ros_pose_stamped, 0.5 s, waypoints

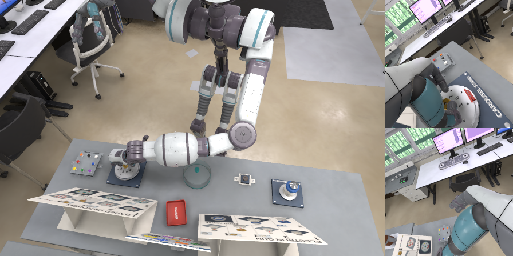R 504 -364 594, 74 23 -64, 1 -94 -33, 119, tips 21 -14 152, 30 130 154, 6 130 155. L 723 -217 47, 1 -5 -100, -19 98 -5, 14, tips 31 -33 135, 26 -81 135, 9 -54 93. Camera 1059 345 1104, -53 -26 -81, -42 91 -2
right_pose: {position: {x: 0.5036, y: -0.3641, z: 0.5945}, orientation: {x: -0.902, y: 0.062, z: -0.397, w: 0.156}}
right_gripper: {position: 0.1190}
right_thumb: {thumb_x: 0.0213, thumb_y: -0.0136, thumb_z: 0.1519}
right_index: {index_x: 0.0299, index_y: 0.1296, index_z: 0.1536}
right_middle: {middle_x: 0.0058, middle_y: 0.1303, middle_z: 0.1545}
left_pose: {position: {x: 0.7228, y: -0.2172, z: 0.0465}, orientation: {x: -0.095, y: 0.995, z: -0.027, w: 0.003}}
left_gripper: {position: 0.0144}
left_thumb: {thumb_x: 0.0314, thumb_y: -0.0329, thumb_z: 0.1345}
left_index: {index_x: 0.0258, index_y: -0.0808, index_z: 0.1352}
left_middle: {middle_x: 0.0087, middle_y: -0.0544, middle_z: 0.0932}

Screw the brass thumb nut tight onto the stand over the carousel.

right_pose: {position: {x: 0.5073, y: -0.3633, z: 0.5933}, orientation: {x: -0.903, y: 0.061, z: -0.395, w: 0.156}}
right_thumb: {thumb_x: 0.0212, thumb_y: -0.0135, thumb_z: 0.1519}
right_middle: {middle_x: 0.0057, middle_y: 0.1302, middle_z: 0.1545}
left_pose: {position: {x: 0.7285, y: -0.2057, z: 0.0459}, orientation: {x: -0.094, y: 0.995, z: -0.027, w: 0.003}}
left_gripper: {position: 0.0099}
left_thumb: {thumb_x: 0.0195, thumb_y: -0.0368, thumb_z: 0.1322}
left_index: {index_x: 0.0258, index_y: -0.0805, index_z: 0.1347}
left_middle: {middle_x: 0.0087, middle_y: -0.0544, middle_z: 0.0934}
